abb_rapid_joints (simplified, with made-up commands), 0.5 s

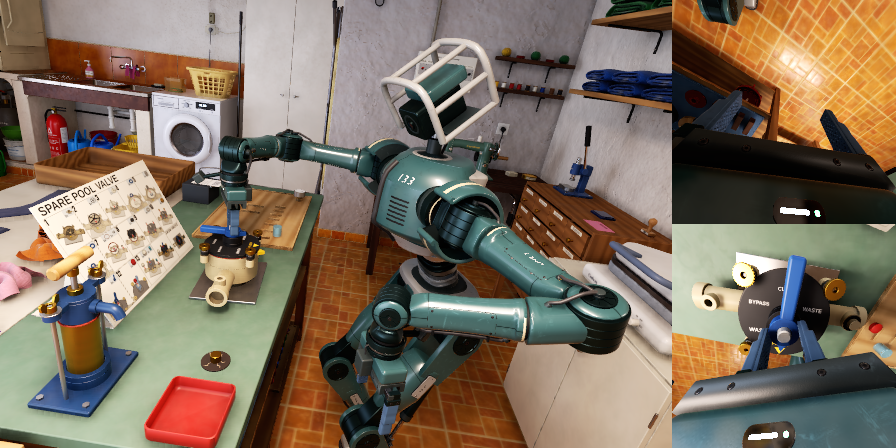R joints 94 24 -84 81 -88 97 51, 516 -97 984, 0 0 -100, 12 -99 0, 38. L joints 102 100 -117 129 -101 80 -149, 280 403 853, 0 0 -100, 0 100 0, 110. Torso joints 358. Base. Camera 571 916 1437, -29 -88 -38, -96 27 12
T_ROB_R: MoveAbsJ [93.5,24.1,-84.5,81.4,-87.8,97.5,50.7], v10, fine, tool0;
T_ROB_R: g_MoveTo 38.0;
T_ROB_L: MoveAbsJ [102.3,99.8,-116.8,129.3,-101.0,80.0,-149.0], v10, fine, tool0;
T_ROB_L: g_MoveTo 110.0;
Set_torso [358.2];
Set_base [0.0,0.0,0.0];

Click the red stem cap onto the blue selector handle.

T_ROB_R: MoveAbsJ [93.5,24.1,-84.5,81.5,-87.8,97.4,50.7], v10, fine, tool0;
T_ROB_R: g_MoveTo 51.0;
Set_base [0.0,-0.1,0.0];
